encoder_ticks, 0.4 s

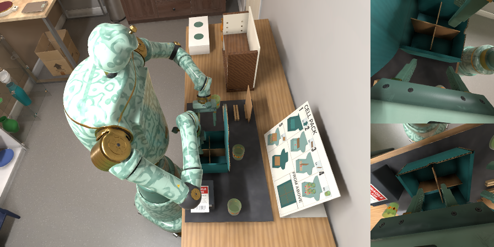R joints 48 19 -81 123 89 -134 -35, 295 -36 135, 19 -1 -98, 6 100 0, 44. L joints 36 47 -63 121 86 -80 -5, 323 105 121, 1 -47 -88, -100 0 -1, 75. Torso joints 490. Base. Camera 351 -621 1158, -10 57 -81, 99 1 -12
2597,2269,1122,3442,3061,522,1651,44,2461,2582,1333,3426,3031,1139,1987,75,490,0,0,2048

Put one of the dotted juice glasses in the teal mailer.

2591,2444,1203,3505,3129,565,1779,83,2533,2643,1219,3551,3039,863,2246,78,490,0,0,2048
